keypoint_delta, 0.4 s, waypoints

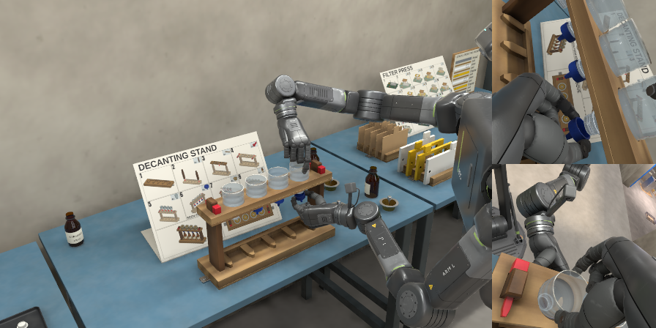R 126 654 1269, 0 100 0, 32 0 -95, 29, tips 15 17 124, 16 78 125, 6 44 68, -10 40 61, -21 40 55. L 128 761 1265, -37 0 93, 90 -26 36, 15, tips 15 -25 124, 15 -64 126, 7 -45 63, -11 -43 56, -22 -42 51. Base. Camera 910, -2 45 89, 100 4 0

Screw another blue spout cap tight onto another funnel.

R500501500504499489496499511t501505500i500495500m500500495r500501496l500501497 L502496500487504495513496505t502478494i503521493m500500500r500500500l501500501 B500500500
